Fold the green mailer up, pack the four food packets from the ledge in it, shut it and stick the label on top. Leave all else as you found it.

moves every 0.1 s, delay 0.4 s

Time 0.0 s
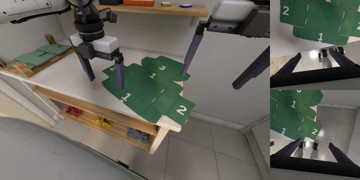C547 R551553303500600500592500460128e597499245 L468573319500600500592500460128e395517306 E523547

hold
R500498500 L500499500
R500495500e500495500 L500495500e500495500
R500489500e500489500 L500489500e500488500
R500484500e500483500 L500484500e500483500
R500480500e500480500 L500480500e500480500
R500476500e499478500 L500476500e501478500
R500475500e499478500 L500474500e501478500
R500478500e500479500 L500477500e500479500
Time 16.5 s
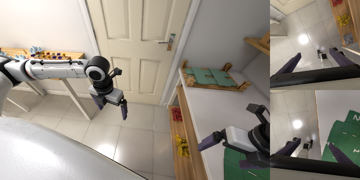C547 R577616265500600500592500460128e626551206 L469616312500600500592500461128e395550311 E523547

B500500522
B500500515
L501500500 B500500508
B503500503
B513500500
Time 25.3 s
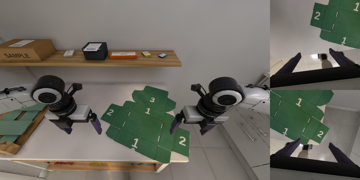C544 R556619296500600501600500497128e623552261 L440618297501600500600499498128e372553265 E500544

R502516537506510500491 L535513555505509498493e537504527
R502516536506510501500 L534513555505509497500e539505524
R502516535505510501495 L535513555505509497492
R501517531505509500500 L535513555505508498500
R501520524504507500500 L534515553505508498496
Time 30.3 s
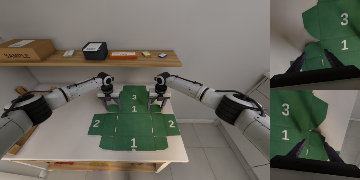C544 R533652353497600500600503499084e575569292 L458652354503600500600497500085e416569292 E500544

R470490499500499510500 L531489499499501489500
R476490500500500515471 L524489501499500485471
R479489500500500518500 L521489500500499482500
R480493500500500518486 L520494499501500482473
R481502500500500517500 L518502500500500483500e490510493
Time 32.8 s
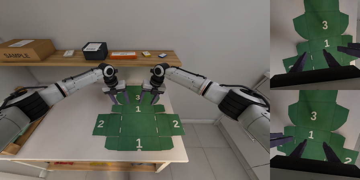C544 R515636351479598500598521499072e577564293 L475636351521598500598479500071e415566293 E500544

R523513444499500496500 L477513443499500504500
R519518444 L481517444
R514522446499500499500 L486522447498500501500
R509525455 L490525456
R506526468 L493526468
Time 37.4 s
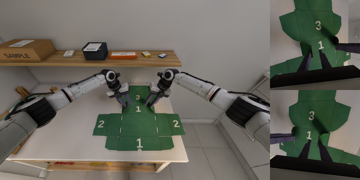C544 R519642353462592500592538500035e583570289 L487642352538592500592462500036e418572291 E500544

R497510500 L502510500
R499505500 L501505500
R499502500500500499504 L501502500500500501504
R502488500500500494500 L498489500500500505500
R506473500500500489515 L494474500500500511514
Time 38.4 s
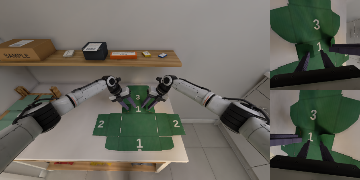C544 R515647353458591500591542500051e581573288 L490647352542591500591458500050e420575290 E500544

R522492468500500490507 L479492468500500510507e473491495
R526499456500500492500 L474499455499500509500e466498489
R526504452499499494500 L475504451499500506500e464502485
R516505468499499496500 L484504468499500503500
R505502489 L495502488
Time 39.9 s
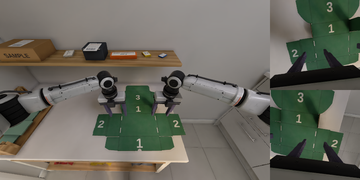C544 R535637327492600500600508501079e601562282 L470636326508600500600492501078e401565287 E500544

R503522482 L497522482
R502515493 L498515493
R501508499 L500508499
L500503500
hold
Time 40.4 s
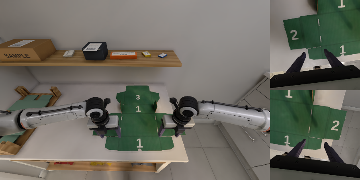C544 R543648302495600500600505501084e613566270 L463648301505600501600495501084e389571276 E500544

hold
R500509501 L501509500
R500518502 L503517501e505505502
R498516501 L505516500
R495508500 L505508501
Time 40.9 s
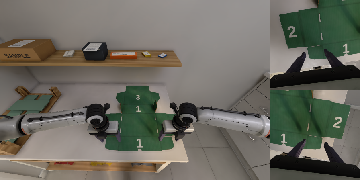C544 R543652300495600500600505501084e613568269 L463653299505600500600495501084e389573275 E500544

R494503500 L506504500
R492502500 L509503500
R492498500 L509499500
R495493500 L507494499
R495489500 L505489500
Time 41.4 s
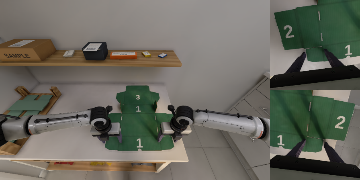C544 R543658301496600500600504501085e611570270 L464658300504600500600496501085e391575276 E500544

R494487500 L506487500
R492485500 L508485500
R489484500 L511484500
R486484500 L514484500500500498500
R483485500 L517485500
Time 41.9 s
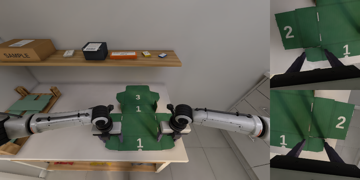C544 R541655300497600500600503501085e610570271 L466655300504600500600496501085e393575277 E500544

R478487499e492496510 L522486500
R474488499500499505486 L526488500500500496485
R471489499500499511500 L529489500500501489500
R469492499500499518467 L531491500500501482467
R470498499500499522500 L534498500500501477500
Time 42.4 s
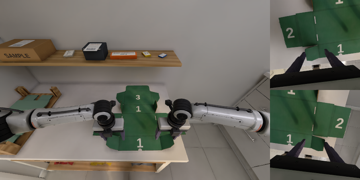C544 R538647301498600500600502500086e609568274 L469647300502600500600498501087e395573281 E500544

R473505499499499522465 L526508500499500478485
R479502501500500519500 L518514500500500480500
R481507500500500517496 L514516501501500483497e484511481
R485514500500500513500 L515515500501500486500
R489519500500500510500 L513519500500500489500
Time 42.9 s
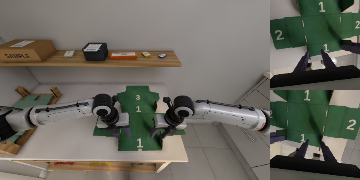C544 R526641300481598500598519501054e609568274 L482638300519598500598481501053e396572282 E500544

R492520500500500508500 L509520500500500492500
R494519500500500506500 L506518500500500495500
R496515500 L504514500500500497500
R498510500 L502510500
R499505500 L501505500
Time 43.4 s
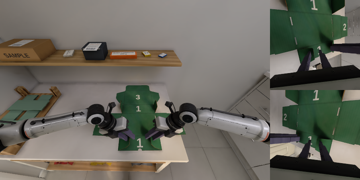C544 R516647300453588499588547501036e613572266 L491648300547588500588453501035e390579272 E500544

R499502500500500499504 L501502500500500501505
R501488500500500494500 L498489500500500506500
R505473500500500489514e496484516 L495474500500500511515
R512466500500500485500 L489465501500500515500
R518469500500500483504 L483468500500500517522
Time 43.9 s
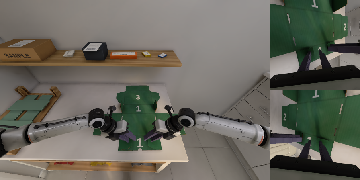C544 R515652300450587500587550501036e612576265 L492652300550587501587450501035e390582271 E500544

R515477504500500487500 L486476499500502514500
R508485508500500491513 L491484497500506510515
R501490517500500491500 L491488496502517509500
R495493528500500489517 L488489496503529509507e507482513
R486500537500500490500 L487494496504540507500e504482510
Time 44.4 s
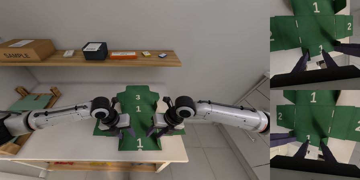C544 R521639300472596500596528501054e610568272 L486638300528596501596472500061e394575279 E500544

R479506543500500492516 L486500497504549506508
R476509545500500493500 L486502497504552505500
R476510544501500494509 L487503498504552504507
R480515537501500495500 L488505498504550504500
R485522529501500496500 L489509498504545504500
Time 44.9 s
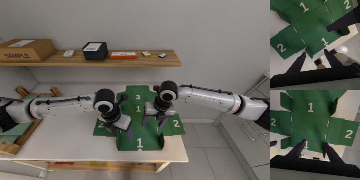C544 R518636314490599500599510501094e597565284 L480633297512599497586488451091e398567285 E500544

R491529518 L492518499503533503500
R496533508e487511499 L495526500502520502500e502505500
R500528502501500500500 L499526500501510501500
R500518501 L500520500501503500503
R500509500 L500511499
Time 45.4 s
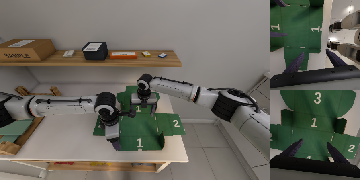C544 R507644334500600499600500501109e571566294 L474637297501600499514499401098e399563287 E500544

hold
hold
L500499501500500500503
R500501500 L500500501500500500503
L500500500500500500503
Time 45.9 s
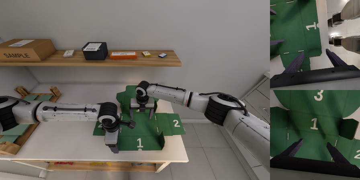C544 R507654335500600500600500501109e567570293 L473647296500600500501500400098e400566286 E500544

R500500500
hold
hold
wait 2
R501506501 L501504504500499500500
R502512501500499500500 L502507508
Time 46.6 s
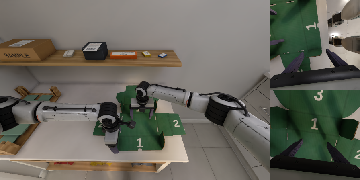C544 R507654335500600500600500501109e567571293 L473647296500600500501500400101e400566286 E500544

R501517501 L502507509
R500517500 L500503510
R500516500 L500495510502500500500
L500488512504500500497
R500516499 L500485515505500500500
L499484518506500500500
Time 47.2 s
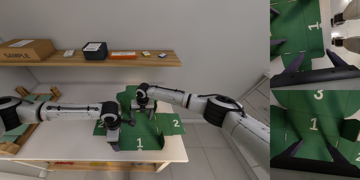C544 R507658336500600500600500502108e566572293 L473649299500600500502500400101e401567287 E500544

L499485521508500500500
L499487523509500500483
L499490523508500500500
L499492521507500500500
L500494518507500500500
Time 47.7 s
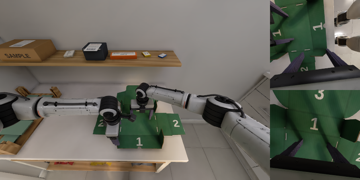C544 R507658337500600500600500501108e565572294 L473642306500600508501508400099e401564288 E500544

L500497517507500500500
L500500517507500501500
L499501518507500501500e502497502
L499501517506500500500
L500501516505500499500
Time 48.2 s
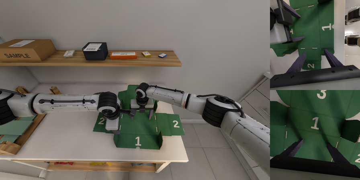C544 R507658337500600501600500501108e565572293 L473637316500598522501522402082e400561289 E500544

L500503515503500500500
L500504514502500500500
L500504511
L500504508
hold
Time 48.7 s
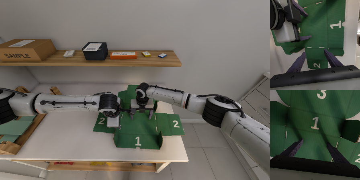C544 R507658337500600501600500501108e565572293 L473637325500594533501533406082e400560289 E500544

hold
hold
hold
L500502502
hold
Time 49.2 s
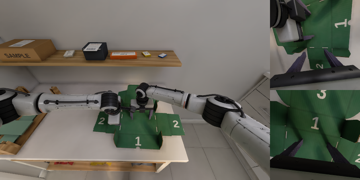C544 R507658337500600501600500501108e565572293 L473638329500594534501534406082e401561290 E500544

L500502502
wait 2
R502517496 L500494497
R502518497499500499500 L499486491498500500507
R502519497 L498484477492501500500
R502520497499500498500 L496488463486502500516
R502521496 L494500453481503501500
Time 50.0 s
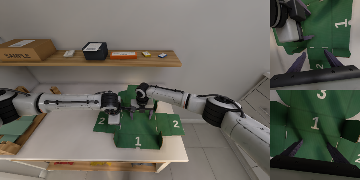C544 R507658337500600501600500501108e565572293 L473639329500594534501534406082e401561290 E500544

R502522496499500497500 L494513451479504501518e497503497
L495526464484503500500e498509496
R502523496499500496500 L497532481490502500500
L499528493
L500520500
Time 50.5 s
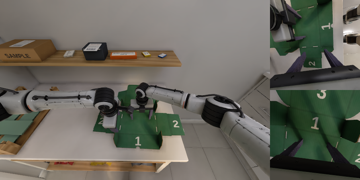C544 R507658337500600501600500501108e565573294 L471633313500599517499517401082e398558289 E500544

L500513506
L500508509
L500505511
L500502512
R502523496499499496500 L500495512501500500500
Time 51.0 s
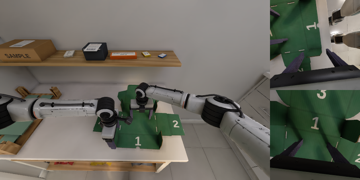C544 R506658337500600500600500501108e564573294 L470646302500600500495500400100e398564287 E500544

R502523496499498496500 L500489513504500500500
R502523495500497496500 L500486516506500499500
L499486520507499499497
R502523494499496496500 L499487522507499500500
R502523494499495496500 L499489524508500500500
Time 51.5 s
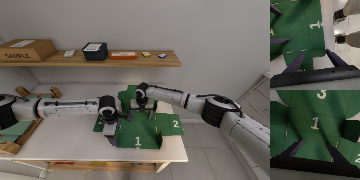C544 R507658337500600500600500501108e564573294 L470647306500600501495501400100e399564288 E500544

L500492524509500500490
L500496520509499500500
L499500515
hold
hold
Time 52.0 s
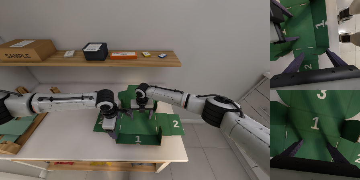C544 R507658338500600501600500502108e565573294 L470639313501599511495511401099e398560289 E500544

hold
L500504514505500500492
L501504521508500499500
L500506524509500499500
L499509523509500500500
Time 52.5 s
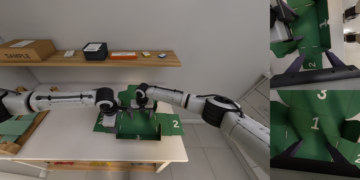C544 R507658338500600501600500502108e565573294 L471636317501599517495517402090e398559289 E500544

L499510520508500500500e502500501
L498511517506500500500e503501501
L498512516505500500500
L498513514
L498513510502500501500
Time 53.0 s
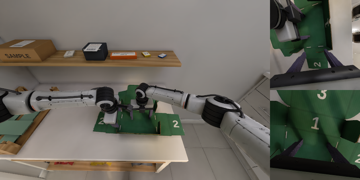C544 R506658338500600501600500502108e565573294 L471635325502596527495527404082e398559289 E500544

L498513510
hold
hold
L498512509504499500500
hold
